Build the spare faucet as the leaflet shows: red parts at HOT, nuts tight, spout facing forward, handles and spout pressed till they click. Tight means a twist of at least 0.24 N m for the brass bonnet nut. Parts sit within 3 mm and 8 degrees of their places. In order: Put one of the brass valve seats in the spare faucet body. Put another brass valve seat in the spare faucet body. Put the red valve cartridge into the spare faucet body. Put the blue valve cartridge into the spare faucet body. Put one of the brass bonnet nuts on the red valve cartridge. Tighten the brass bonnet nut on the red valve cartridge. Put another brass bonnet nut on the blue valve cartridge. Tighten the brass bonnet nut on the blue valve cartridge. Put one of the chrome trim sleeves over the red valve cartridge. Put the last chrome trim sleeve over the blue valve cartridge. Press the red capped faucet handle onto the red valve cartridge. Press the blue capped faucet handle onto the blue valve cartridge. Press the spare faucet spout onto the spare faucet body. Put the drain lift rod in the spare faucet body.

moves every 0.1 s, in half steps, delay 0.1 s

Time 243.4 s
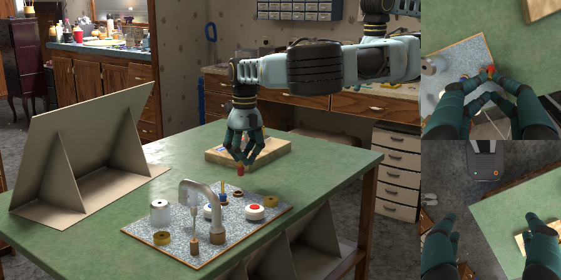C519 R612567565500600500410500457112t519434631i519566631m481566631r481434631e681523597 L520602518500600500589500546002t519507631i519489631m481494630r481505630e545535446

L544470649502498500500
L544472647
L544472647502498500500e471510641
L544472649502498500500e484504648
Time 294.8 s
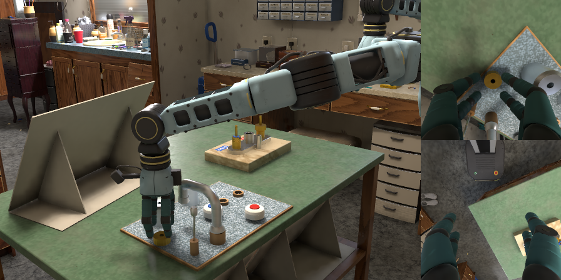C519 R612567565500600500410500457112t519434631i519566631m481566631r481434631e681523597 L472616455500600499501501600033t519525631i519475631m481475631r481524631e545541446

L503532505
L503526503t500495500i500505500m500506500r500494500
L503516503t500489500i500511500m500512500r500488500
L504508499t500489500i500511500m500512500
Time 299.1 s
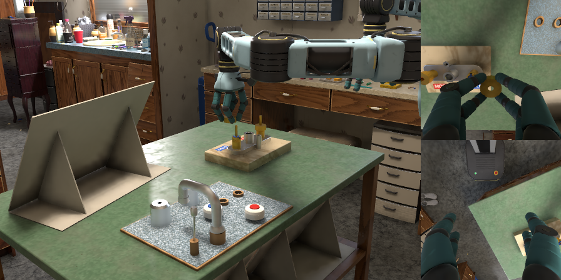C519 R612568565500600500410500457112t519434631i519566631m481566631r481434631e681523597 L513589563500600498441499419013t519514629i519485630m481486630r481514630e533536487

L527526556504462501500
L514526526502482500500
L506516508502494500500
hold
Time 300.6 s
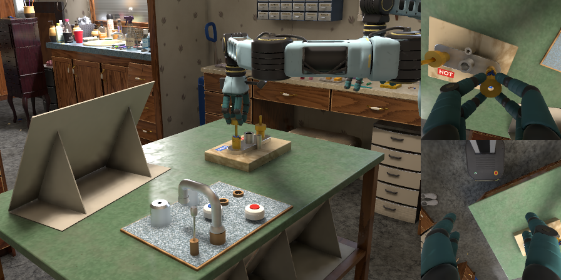C519 R612567565500600500410500457112t519434631i519566631m481566631r481434631e681523597 L517595574500600500461500408013t519514629i519485630m481486630r481514630e535538499

L502520499
L504516499
L504518499
L502522499
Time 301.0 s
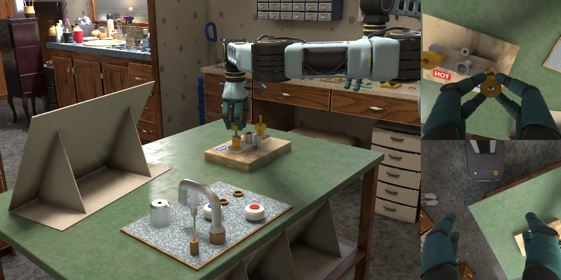C519 R612567565500600500410500457112t519434631i519566631m481566631r481434631e681523597 L517599573500600500461500408013t519514629i519485630m481486630r481514630e535539499

L502526499
L502524499
L504520499
L504516499
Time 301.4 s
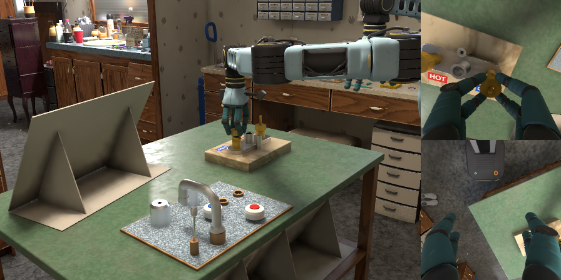C519 R612567565500600500410500457112t519434631i519566631m481566631r481434631e681523597 L517603573500600500461500408013t519514629i519485630m481486630r481514630e535541499

L504512499
L502506499
hold
hold
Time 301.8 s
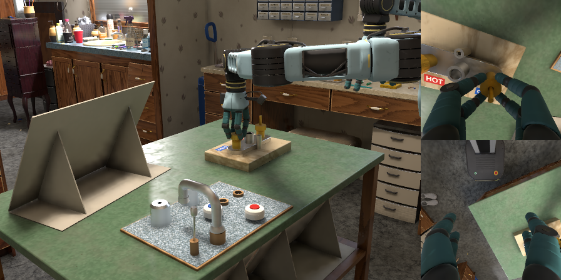C519 R612567565500600500410500457112t519434631i519566631m481566631r481434631e681523597 L517606574500600500461500408013t519514629i519485630m481486630r481514630e535542499

L502500499500548500500
L502500499500596500500e501494504
L504498499500630500500
L504498499500640500500t499497499i500510496r500491497
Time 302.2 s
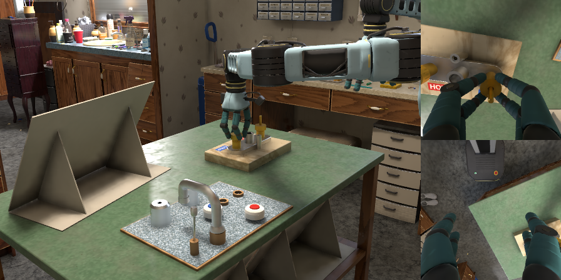C519 R612567565500600500410500457112t519434631i519566631m481566631r481434631e681523597 L517606574500600500440500420013t519514629i519485630m481486630r481514630e535542499

L504500499500642502500
L504500499500642502500
L504498499500642502500
L504498499498642500500
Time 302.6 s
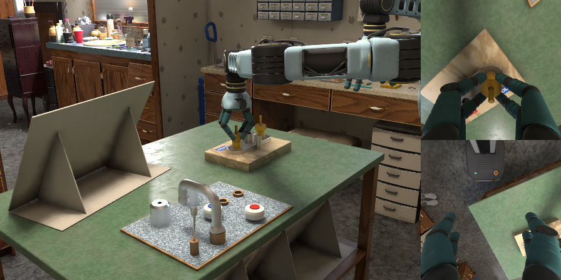C519 R612567565500600500410500457112t519434631i519566631m481566631r481434631e681523597 L517606574500600500400500504013t519515630i519486630m481486630r481515630e535541499

L504500499498642500500
L505500497500642500500
L505498497500644500500e500494500
L505498497500644500500
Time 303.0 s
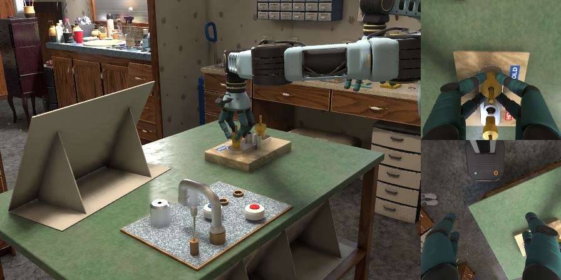C519 R612567565500600500410500457112t519434631i519566631m481566631r481434631e681523597 L517606573500600500430500572013t519515630i519486630m481486630r481515630e535542499

L505498497500642500500
L505498497500642500500
L505498497500642500500
L505498497500642500500
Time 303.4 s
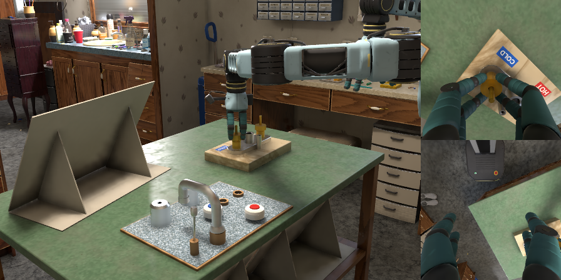C519 R612568565500600500410500457112t519434631i519566631m481566631r481434631e681523597 L517606573500600500510500599013t519515630i519486630m481486630r481515630e535541499

L505498497500642500500
L505500495498644500500
L505500495498644500500
L505498495500642500500e500496502
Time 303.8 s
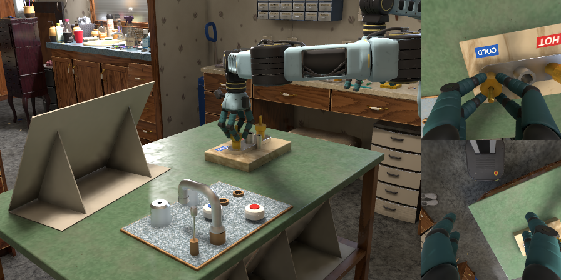C519 R612568565500600500410500457112t519434631i519566631m481566631r481434631e681523597 L517606573500600500583500556013t519515630i519486630m481486630r481515630e535541499

L503498497500642500500
L503498497500642500500
L503498497498642500500
L503500497498636500500t500497499i500507497m500506498r500494497
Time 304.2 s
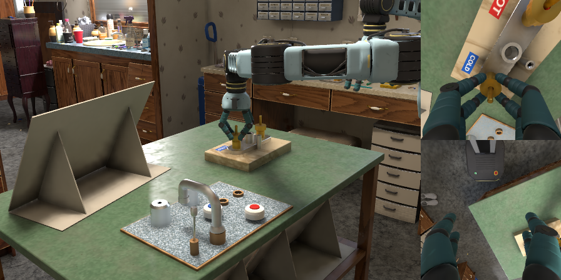C519 R612567565500600500410500457112t519434631i519566631m481566631r481434631e681524597 L517606573500600500596500472013t519514629i519485630m481486630r481514630e535541499

L503500497498604500500t500499499i500502499m500502499r500498499
L503498497500568500500t500501500i500499500m500499500r500501500
L503498497500534500500t500504500i500497500m500497500r500503500
Li500497500m500497500r500504500
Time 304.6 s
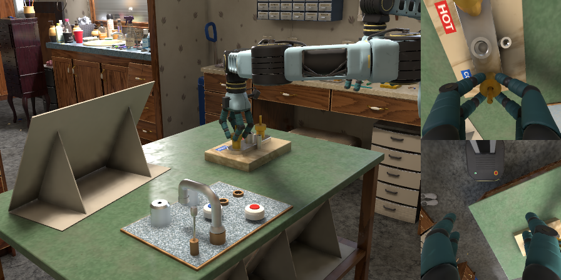C519 R612567565500600500410500457112t519434631i519566631m481566631r481434631e681524597 L517606573500600500555500417016t519515629i519483630m481484630r481515630e535541499

Lt500503500
hold
hold
L502498499500450500500
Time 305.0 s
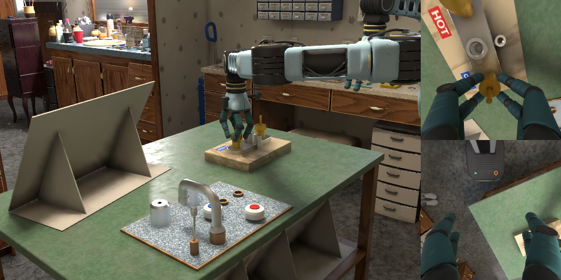C519 R612567565500600500410500457112t519434631i519566631m481566631r481434631e681524597 L517606573500600500553500415022t519519629i519480630m481482630r481518630e535541499

L502500500500400500500
L502500500501366502500e501494504
L502500500501358502500
L502498499501356502500m500499500r500501500
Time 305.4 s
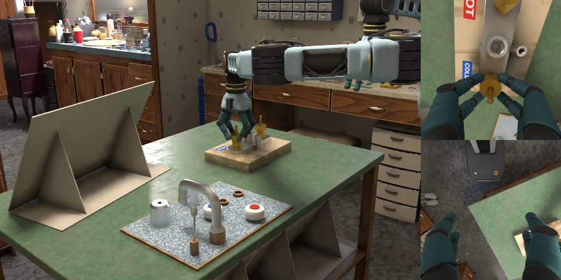C519 R612567565500600500410500457112t519434631i519566631m481566631r481434631e681523597 L517607573500600500591500458022t519519629i519480630m481481630r481519630e535542499

L504498499500356500500t500502501i500499500m500498500r500502500
L504498499500356500500i500499501r500502501
L504500501502356500500m500498501r500502501
L502500500501354502500t500502501i500499501
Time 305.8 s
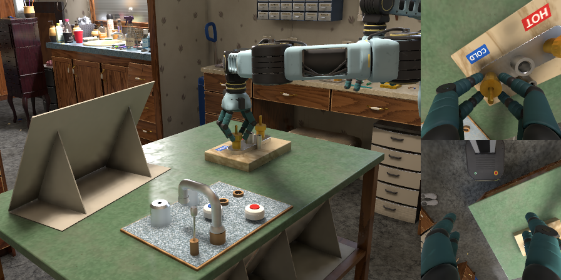C519 R612567565500600500410500457112t519434631i519566631m481566631r481434631e681523597 L517607573500600500590500543025t519520630i519480630m481480630r481520631e535541499

L502498499501354502500
L502498499500356500500i500499500m500499500r500501500
L504498499500356500500e501494502
L504498499500356500500
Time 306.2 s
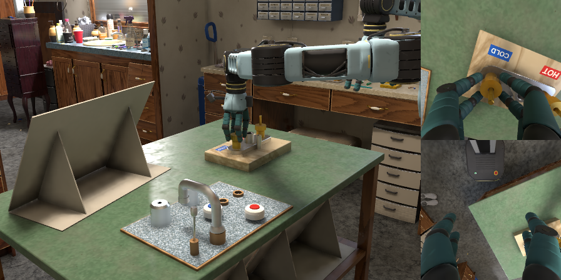C519 R612567565500600500410500457112t519434631i519566631m481566631r481434631e681523597 L517607574500600500512500599027t519522631i519478631m481478631r481522631e535542499

L502498499500356502500
L502498499500356500500
L502498499500354500500
L502498499502354500500
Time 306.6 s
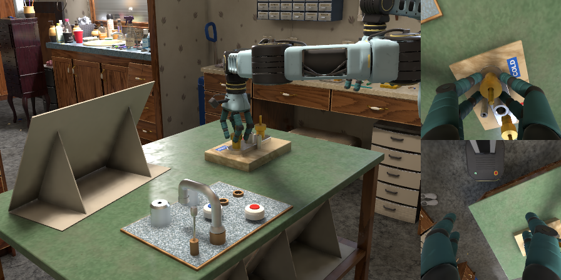C519 R612567565500600500410500457112t519434631i519566631m481566631r481434631e681524597 L517607574500600500440500580027t519522631i519478631m481478631r481522631e535541499

L502498499500356502500
L502498499500356502500
L504498499500356500500
L504498499502354500500
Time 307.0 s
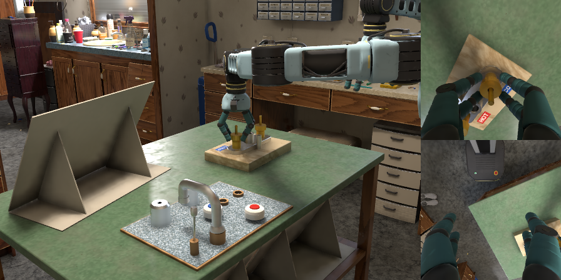C519 R612567565500600500410500457112t519434631i519566631m481566631r481434631e681524597 L517607573500600500400500492027t519522631i519478631m481478631r481522631e535542499

L502498499502354500500e500498506
L502498499500356500500
L502498499500362500500t500495500i500505500m500504500r500495500
L504498499500394500500
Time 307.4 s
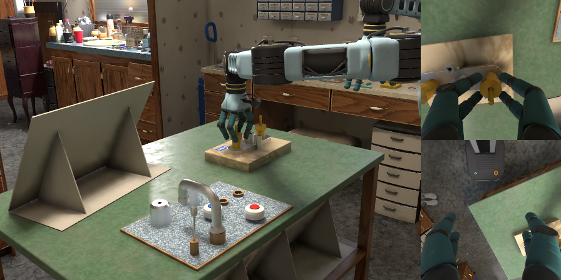C519 R612567565500600500410500457112t519434631i519566631m481566631r481434631e681523597 L517607573500600500434500425027t519522631i519478631m481478631r481522631e535542499

L502498499500432500500t500495500m500504500r500495500
L502498499500466500500t500495500i500504500m500504500r500495500
Lt500495500i500504500m500504500r500495500
Lt499500500i500504500m500504500
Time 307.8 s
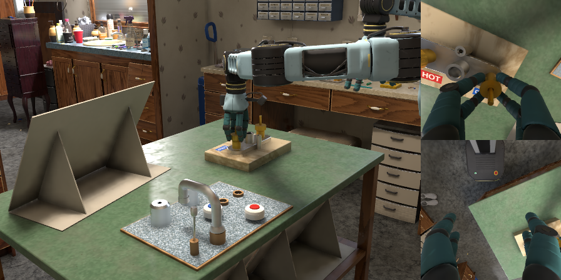C519 R612567565500600500410500457112t519434631i519566631m481566631r481434631e681523597 L517607573500600499470500405016t519515631i519483631m481483631r481516631e535542500

Lt500497499i500504499m500504499r500496499
Lt500493497i500510496m500510496r500490496
L502498499502510500500t500492496i500511495m500511495r500489495
L502498499502550500500t500493497i500510496
L502496499500596500500
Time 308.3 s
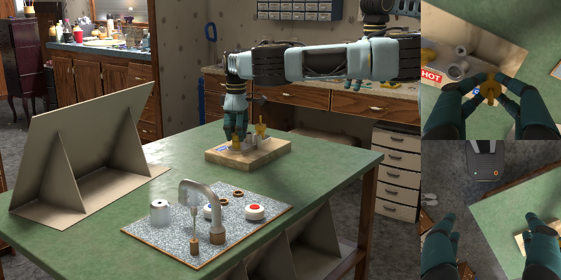C519 R612567565500600500410500457112t519434631i519566631m481566631r481434631e681523597 L517607573500600500469500405012t519514631i519485631m481485631r481514631e535542499

L504496499500630500500m500509497
L504496499500642500500t499493497i500511495m500511496r500489495e500494508
L504496499500644502500t499492497i500513494m500512495r500487494
L504496499500644502500t499491497i500514494m500514495r500485494
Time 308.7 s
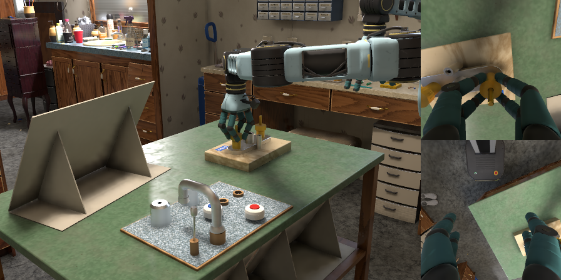C519 R612568565500600500410500457112t519434631i519566631m481566631r481434631e681523597 L517607573500600500417500445012t519514630i519485630m481485630r481514630e535542499

L504496499500644502500r500486494
L504496499498646500500
L504496499498646500500
L504496499498646500500
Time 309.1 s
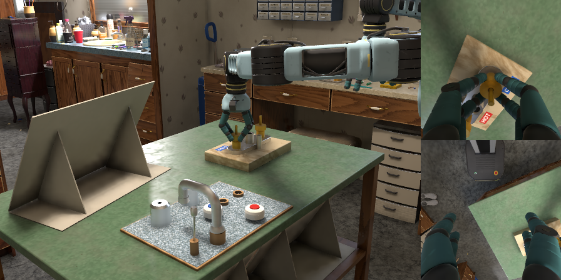C519 R612567565500600500410500457112t519434631i519566631m481566631r481434631e681523597 L517607574500600500404500530011t519513630i519486630m481486630r481514630e535542499

L504496499500644500500
L504496499500644500500
L504496499500646500500e501494504
L504496499500646500500
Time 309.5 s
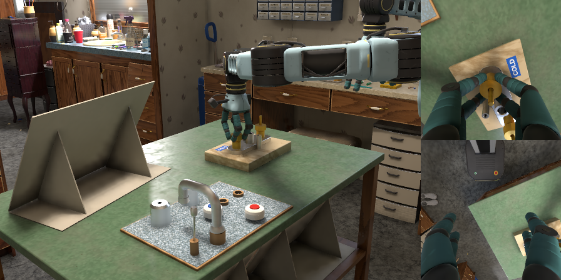C519 R612567565500600500410500457112t519434631i519566631m481566631r481434631e681523597 L517607574500600500473500596011t519513630i519486630m481486630r481514630e535542499

L505496497500646500500
L505496497500644500500
L503496497500644500500
L503496497500644500500
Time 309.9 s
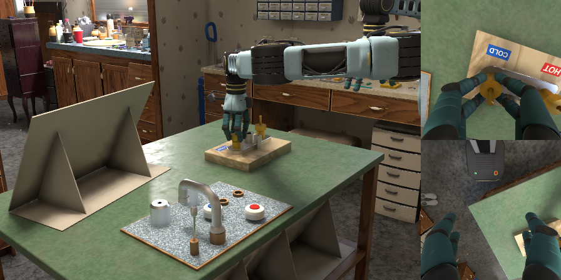C519 R612568565500600500410500457112t519434631i519566631m481566631r481434631e681523597 L517607574500600500558500581011t519513630i519486630m481486630r481514630e535541499

L503496497500646500500
L502496499500646500500
L502496499500646500500
L502496499500644500500
